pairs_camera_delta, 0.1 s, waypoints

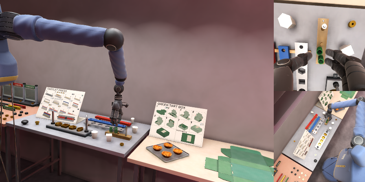R -155 239 1528, -8 98 17, -37 13 -92, 38, tips 0 -33 176, 15 27 178, -15 27 178. Base. Camera 1419, 7 -98 -17

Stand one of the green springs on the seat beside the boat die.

position x=-1 y=+17 z=+7 grip=-3 thumb thumb_x=+0 thumb_y=+2 thumb_z=+0 index index_x=+0 index_y=-1 index_z=+0 middle middle_x=+0 middle_y=-1 middle_z=-1 | base forward=+0 left=+0 turn_left=+0.0
